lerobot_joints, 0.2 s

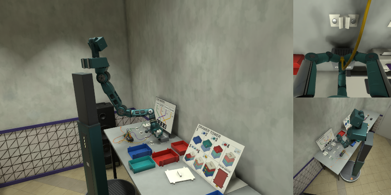R joints 46 17 74 -32 -79 -78, 378 -357 43, 32 -11 -94, 72 67 17, 5, tips 0 -14 136, 12 7 137, -4 2 132. Torso joints 781. Base. Camera -808 -1590 825, 64 74 -23, 75 -66 -6
{"j1.pos": 45.8, "j2.pos": 17.4, "j3.pos": 73.8, "j4.pos": -31.9, "j5.pos": -78.9, "j6.pos": -78.2, "grip.pos": 4, "thumb_x.pos": 0.0, "thumb_y.pos": -13.8, "thumb_z.pos": 136.1, "index_x.pos": 12.2, "index_y.pos": 7.0, "index_z.pos": 136.5, "middle_x.pos": -4.3, "middle_y.pos": 2.5, "middle_z.pos": 131.6, "t1.pos": 781.5, "forward.pos": 0.0, "left.pos": 0.0, "turn_left.pos": 0.0}

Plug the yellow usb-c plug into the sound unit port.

{"j1.pos": 46.1, "j2.pos": 16.5, "j3.pos": 74.9, "j4.pos": -30.5, "j5.pos": -76.1, "j6.pos": -76.7, "grip.pos": 0, "thumb_x.pos": 0.0, "thumb_y.pos": -6.5, "thumb_z.pos": 131.7, "index_x.pos": 4.7, "index_y.pos": -0.2, "index_z.pos": 130.4, "middle_x.pos": -5.0, "middle_y.pos": 2.3, "middle_z.pos": 132.5, "t1.pos": 781.4, "forward.pos": -0.1, "left.pos": 0.0, "turn_left.pos": 0.0}
